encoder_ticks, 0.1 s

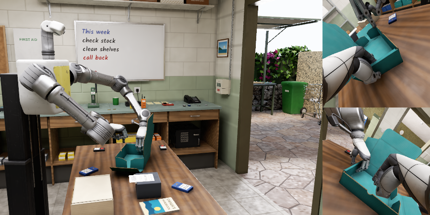R joints 51 8 -103 111 -10 -103 113, 420 150 126, 31 13 -94, 94 9 32, 0, tips 22 47 87, 19 52 134, 7 47 80, -11 43 71. L joints 56 62 -100 84 -39 36 76, 512 255 40, 0 0 -100, 8 100 0, 13, tips 17 -42 132, 24 -71 135, 7 -72 134, -11 -72 130. Torso joints 865. Base. Camera 689 -1428 619, -2 98 -17, 100 2 0
2633,2138,881,3312,1937,872,3338,0,22,47,87,19,52,134,7,47,80,-11,43,71,2685,2753,907,3000,1609,2455,2910,13,17,-42,132,24,-71,135,7,-72,134,-11,-72,130,865,0,0,2048

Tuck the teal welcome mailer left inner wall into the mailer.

2629,2183,871,3373,1922,849,3341,0,23,48,86,18,51,135,7,47,81,-11,43,72,2684,2753,907,2999,1610,2456,2909,43,14,-21,134,24,-84,136,7,-84,135,-11,-85,131,864,0,0,2048
